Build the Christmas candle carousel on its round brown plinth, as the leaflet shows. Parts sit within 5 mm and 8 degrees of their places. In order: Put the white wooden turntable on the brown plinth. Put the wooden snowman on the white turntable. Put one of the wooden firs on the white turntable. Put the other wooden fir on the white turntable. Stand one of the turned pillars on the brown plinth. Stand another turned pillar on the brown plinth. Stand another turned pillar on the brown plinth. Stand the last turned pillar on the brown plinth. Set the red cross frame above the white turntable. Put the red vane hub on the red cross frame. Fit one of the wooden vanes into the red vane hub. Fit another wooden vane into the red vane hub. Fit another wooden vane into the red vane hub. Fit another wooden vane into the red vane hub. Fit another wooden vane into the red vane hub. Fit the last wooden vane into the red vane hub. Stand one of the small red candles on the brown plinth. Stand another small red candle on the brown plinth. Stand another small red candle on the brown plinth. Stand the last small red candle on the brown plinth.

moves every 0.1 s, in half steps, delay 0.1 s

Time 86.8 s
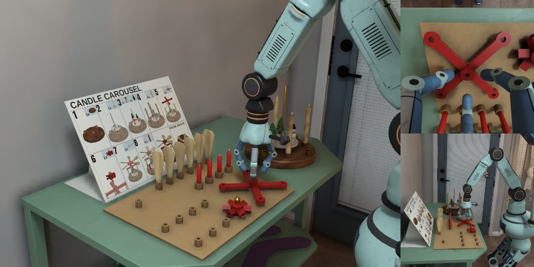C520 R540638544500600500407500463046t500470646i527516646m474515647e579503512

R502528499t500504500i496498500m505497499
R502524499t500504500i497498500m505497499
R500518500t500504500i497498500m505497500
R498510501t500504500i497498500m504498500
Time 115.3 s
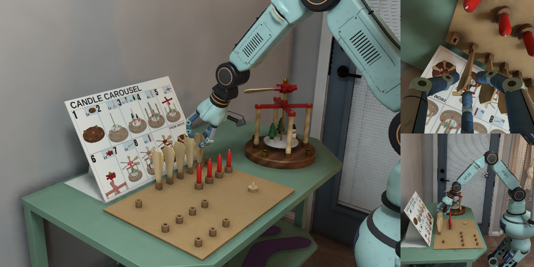C520 R500627578465588531438502422029t500479647i519512647m480512646e571512519

R498510504t500506500i496497500m504498500
Rt500506500i495497500m504498500
Rt500506500i495497500m504498500
Rt500506500i495497500m504497500
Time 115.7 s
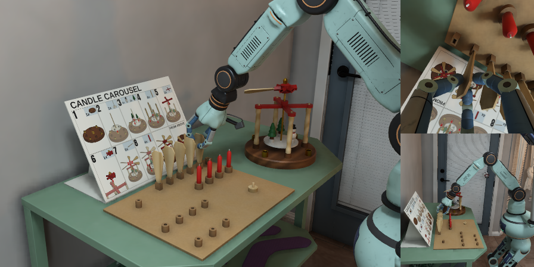C520 R500628579465588531438502422018t500486647i515509647m484510646e570513519

Rt500506500i495497500m504497500
Ri495497500m504497500
Rt500500499i499499499m504498500
Rm505497500
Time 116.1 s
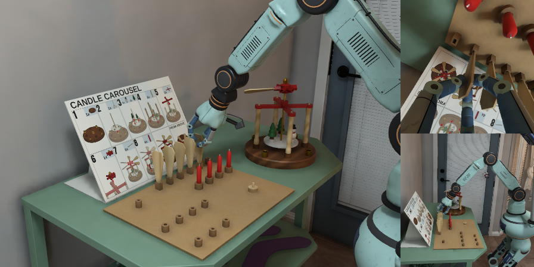C520 R500628579465588531438503422009t500490648i511507648m488507647e570513519

Rm505497500
Rm505497499
Rm506496499
Rt500504498i497498498m504497497
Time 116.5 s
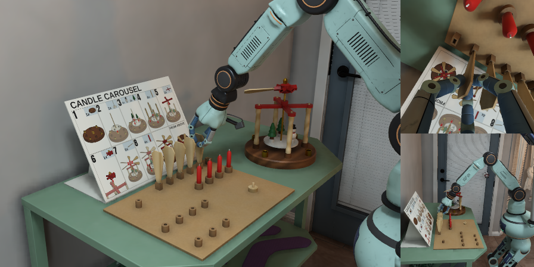C520 R500628579465588531438503421007t500488647i511506646m493505647e570513519

Rt500508496i492495496m508494495
Rt500512494i488493493m511492491
Rt500512494m511491492
hold
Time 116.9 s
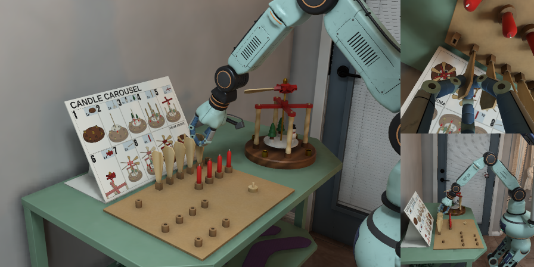C520 R500628579465588531438503421001t500490646i507505645m495505646e570513519

hold
R499482498i492494495m510491493
R503464501501498497500
R521456510506494487500
R541462519513488473500
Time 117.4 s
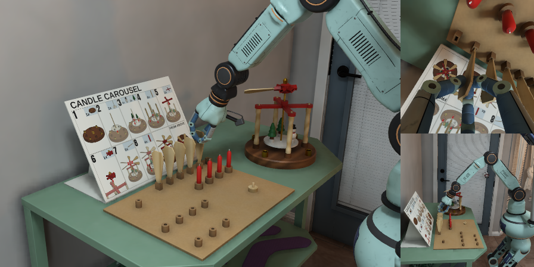C520 R500624579465588531439503421001t500490646i507505645m495505646e572511518

R560474523523482462500
R571484521529478456500
R573484515532478453500i492493495m509490493
R572480509535478454500
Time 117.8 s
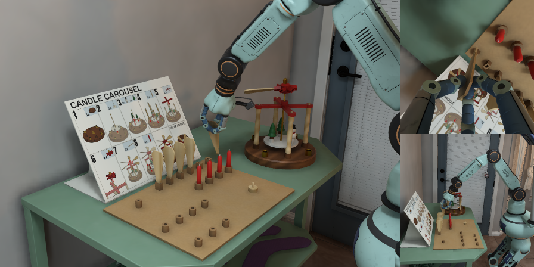C520 R513618584483590541453529417001t500490646i507505645m495505646e575507515

R569476504536478456500
R569474501538478455500
R568472499538478455500
R566474496537478457500
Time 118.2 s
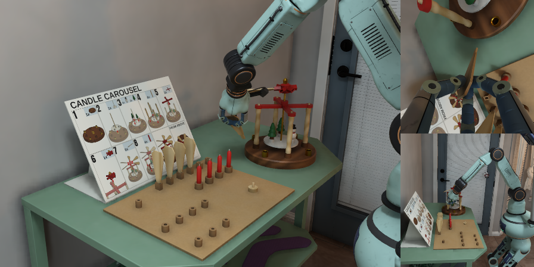C520 R528613586502578563482562424001t500490646i507504645m495504646e577503510

R567472493539478456500
R567470493539478456500i493493495m508489493
R563470491538478459500
R560470486538478459500
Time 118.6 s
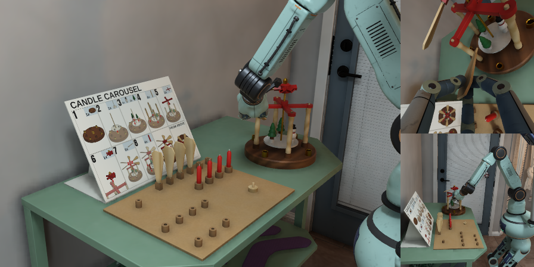C520 R543606586511555583516581444001t500489646i507504645m495504646e579501506

R549470476539476461500i490494494m511493492
R537472472537476465500
R527482490524484478500
R519492514510494489500
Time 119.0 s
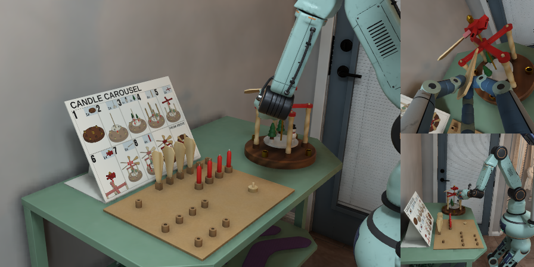C520 R553598581506527596547584474001t500490646i507505645m495504646e578501505

R512498519504498495500
R505500508502500499500
hold
hold
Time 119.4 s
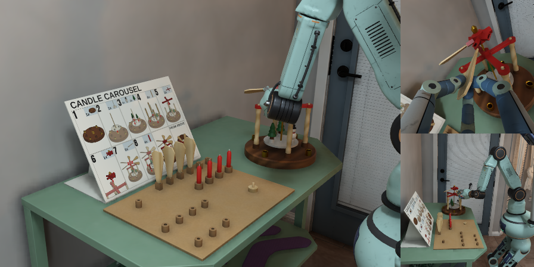C520 R556597584504522598552583480001t500490646i507505645m495505645e578501507

R495500508506504501500
R492500517508508502500
R494500520508508502500
R500498519506504501500
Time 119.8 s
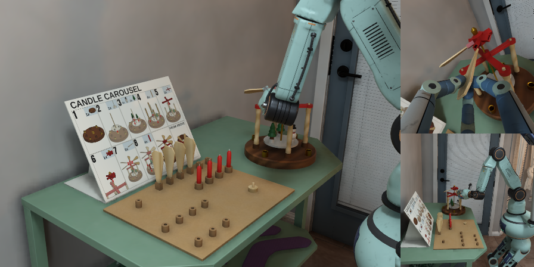C520 R555597585507519598550584481001t500490646i507505645m495505645e576503508

R507498519
R512500519
R512500519
R511498517
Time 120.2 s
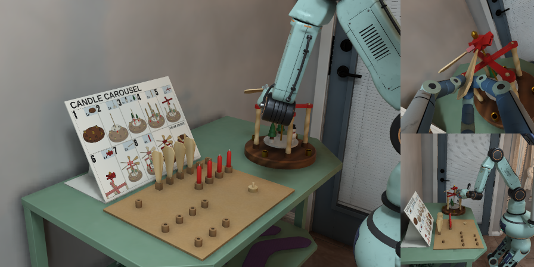C520 R556596590508516598549585482001t500490646i507505645m495505645e575505511

R506498510
hold
hold
R487500509502514499500
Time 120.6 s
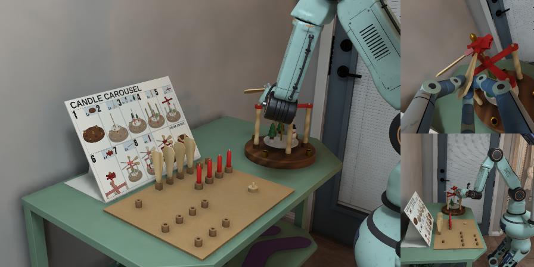C520 R558596592508516598549585482001t500490646i507505645m495505645e576505512

R471500518503530501500
R458502527503542501500
R455502534503550501500
R458504541503554501500
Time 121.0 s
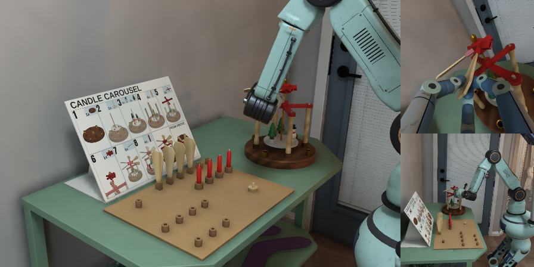C520 R552596596532515594544585472001t500490646i507505645m495505645e566513515

R461502546504554500500
R466502550504554500500
R470502553504552500500
R477500553503550498500m510491492
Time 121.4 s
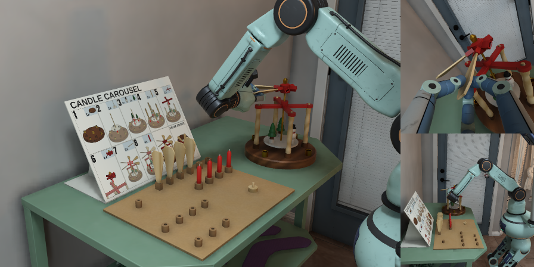C520 R545597605567513573529586458001t500490646i507505645m495505645e555533525

R484500553503546498500
R490500544503536501500
R494500532503528501500
R497498518503514498500
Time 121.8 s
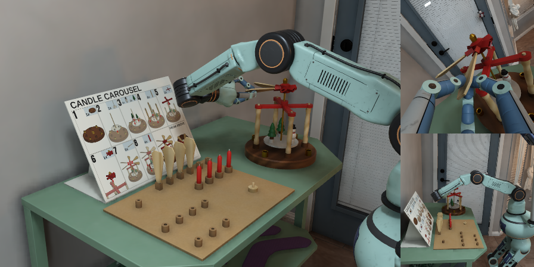C520 R543597614585512551516586452001t500490646i507505644m495504645e551552533

R500498507503504498500
hold
hold
hold
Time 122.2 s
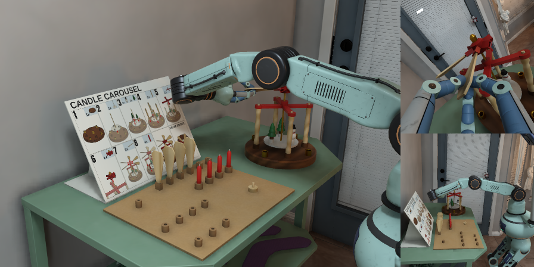C520 R543597616589511545514587452001t500490646i507505644m495504645e550561536

hold
R500502500t500506497i495497497m505495496
Rt500501500i499500500m501500500
Rt500498500i502501500m498501500
Rt500496500i504502500m497502500
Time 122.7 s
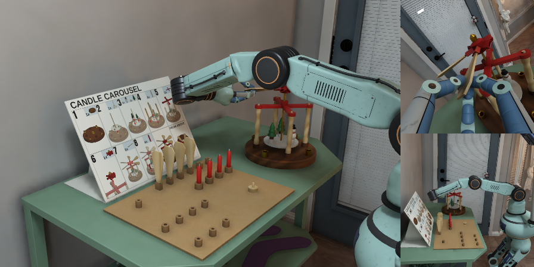C520 R542597616589511545514587452002t500489647i507505645m494505646e550561536

Rt500490499i510505500m489505500
Rt500481499i516509501m481510500
Rt500485500m483508501
Rt500492500i510505501
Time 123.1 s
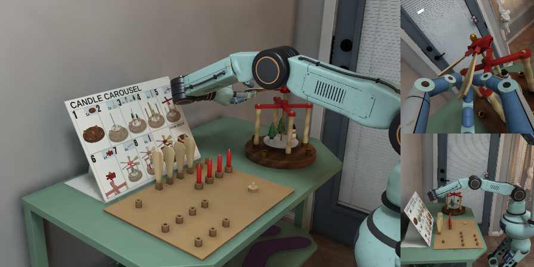C520 R542597616589511545514587452023t500478646i516510645m485510646e550561536

Ri505502501
R494498490
R484494475
R474482467497498507500
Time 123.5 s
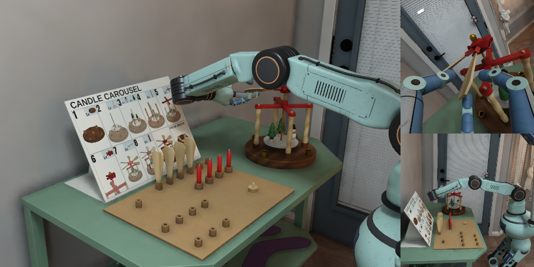C520 R541597614589511545514587452043t500470646i525515646m474515647e549559535

R466464472496498519500
R462452481492496536500
R465454489489492550500
R469470484489490557500
